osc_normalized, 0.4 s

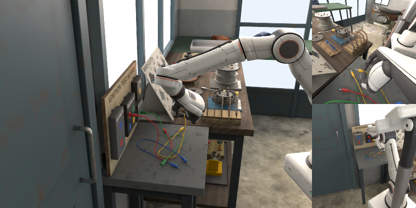R 549 -318 92, 12 -43 -89, -99 -1 -13, 0, tips 25 52 154, 26 79 157, 9 63 92, -14 60 82, -31 58 74. Base. Camera 867 906 724, -14 -90 -41, -99 16 -1

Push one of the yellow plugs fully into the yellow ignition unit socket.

[0.190, 0.072, 0.143, 0.089, -0.087, 0.434, 1.00, 0.002, -0.002, 0.001, -0.006, 0.011, 0.000, 0.000, 0.000, 0.000, -0.006, 0.004, -0.003, -0.002, 0.005, -0.007, 0.000, 0.000, 0.000]
